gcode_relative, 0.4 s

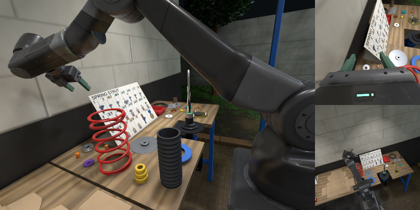R 799 -29 319, 21 -68 -70, -95 -30 0, 74. Base. Camera 172 378 418, 47 -83 -30, -88 -47 -8

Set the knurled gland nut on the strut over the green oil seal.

M100 (base) -5.0 54.0 0.1
